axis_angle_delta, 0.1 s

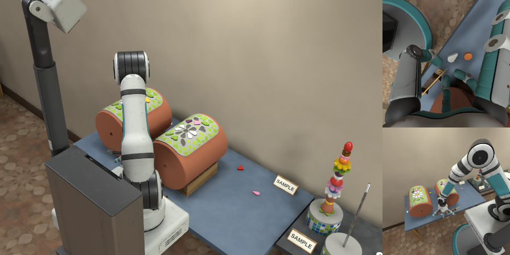R 332 329 41, -2 -1 -100, 95 -31 -1, 33, tips 0 -25 133, 112 -36 130, 14 20 133, -14 20 132, -113 -37 129. Base. Camera -530 -653 1298, 62 50 -61, 65 -76 4

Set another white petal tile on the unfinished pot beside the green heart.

position: 0.4 -0.3 -0.7; rotation: 0.31 -0.65 -0.69 1.4; thumb: 0.0 0.0 0.0; index: 0.1 0.0 -0.1; middle: 0.0 0.0 0.0; ring: -0.1 0.1 0.0; little: 0.1 0.0 0.0
